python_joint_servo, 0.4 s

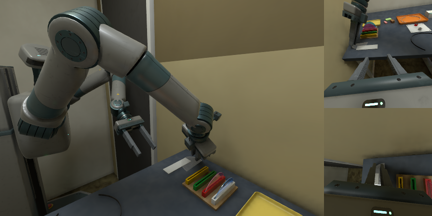R joints -28 136 -14 94 11 42 -45, 606 -499 25, 38 46 -80, 6 -88 -47, 16. L joints 122 -16 -114 107 30 -28 -74, 428 -391 48, 23 -79 -56, -96 -28 0, 70. Torso joints 470. Camera 225 -921 359, 46 86 -23, 88 -47 -1
right.servo_j([-0.487, 2.365, -0.252, 1.633, 0.198, 0.728, -0.781])
right.gripper.move(0.016)
left.servo_j([2.128, -0.285, -1.984, 1.860, 0.521, -0.480, -1.290])
left.gripper.move(0.070)
torso.move(0.470)

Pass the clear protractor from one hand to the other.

right.servo_j([-0.461, 2.347, -0.274, 1.664, 0.184, 0.709, -0.792])
left.servo_j([2.129, -0.286, -1.984, 1.859, 0.522, -0.480, -1.290])
